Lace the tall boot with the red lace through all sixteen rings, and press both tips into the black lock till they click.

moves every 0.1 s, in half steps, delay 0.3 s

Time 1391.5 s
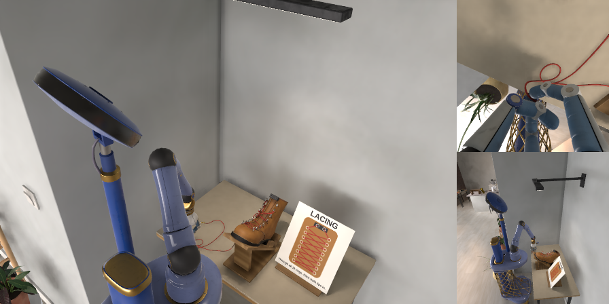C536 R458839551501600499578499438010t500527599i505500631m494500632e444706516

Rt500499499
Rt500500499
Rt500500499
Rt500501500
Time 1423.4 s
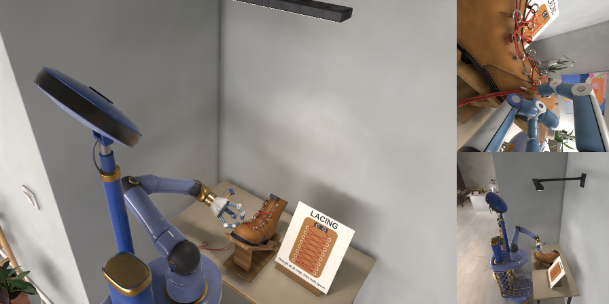C536 R519794531581532451483432429025t500527598i515509633m485509632e411738517

R501500503500504504500t500501502
R503500503503506508500
R505502504503508508500t500500498
R505502504501508507500t500499499
hold
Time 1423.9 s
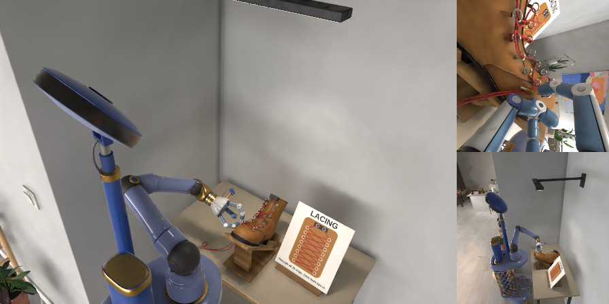C536 R519794531579534449483432428026t500528600i515509633m485509632e413736518

R502500501501500503500t500499499
Rt500500499
hold
Rt500501501i497498501m503498501
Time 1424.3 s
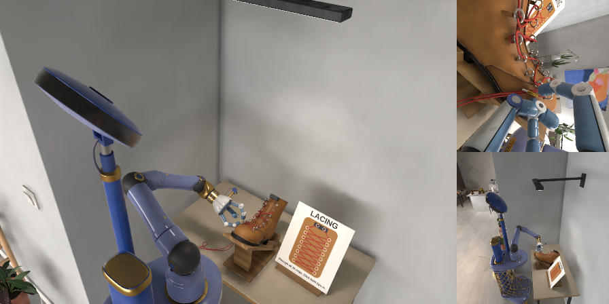C536 R520794532576537447483432429025t500527599i515509633m485509632e415734520

hold
Rt500501502i497498501m503498501
Rt500500501i496497499m504498499
Rt500499499i496497499m505497499
Rt500499499i495497498
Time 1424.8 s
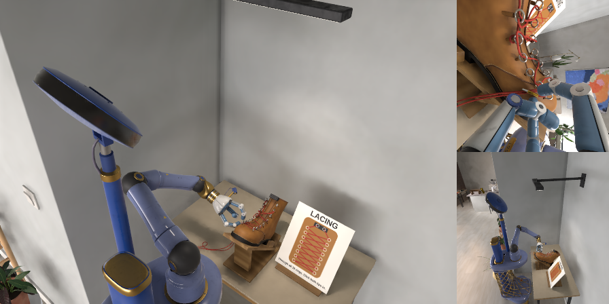C536 R520794532576538447483432428022t500528599i513508634m487508633e415734519

Rt500499499i495497499m505497499
Rt500500499i495497498m505497498
Ri495497498m505497498
Rt500501500i495497497m505497497
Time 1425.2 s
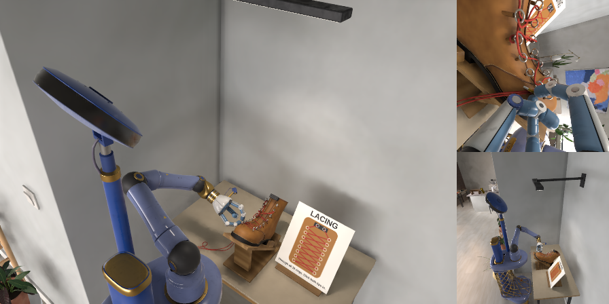C536 R520794532576538447483432428015t500527598i508505632m492505633e415734519

Rt500500501i494498497m506498497
Rt500500502i494498497m506498497
Rt500500502m506498497
Rm506498496
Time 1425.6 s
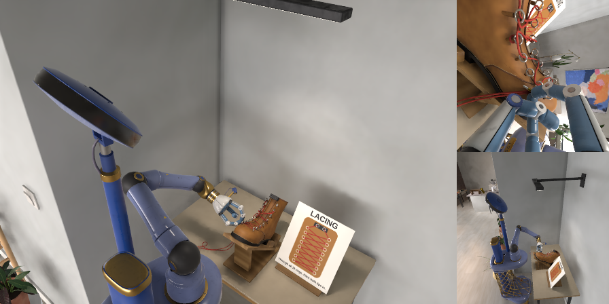C536 R520794532576538447483432428011t500527598i506502632m494502632e415734519

R500498500t500477526i502504501m498503500
R497498503t500460532i507507501m493506500
R494496504i509507501m491507501
R491496505t500478511m493505500
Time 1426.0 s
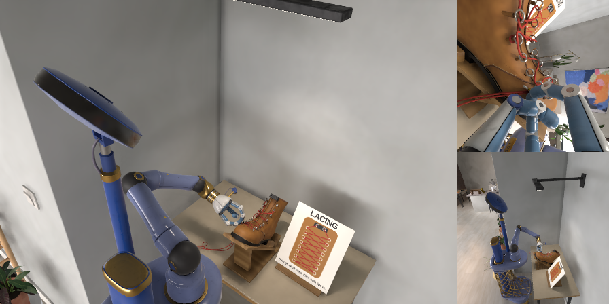C536 R520794532576538447483432428010t500527600i506501632m494501632e415734519

R493496506t500487505i502503499m498503499
R496496505m500501500
R497498501
hold
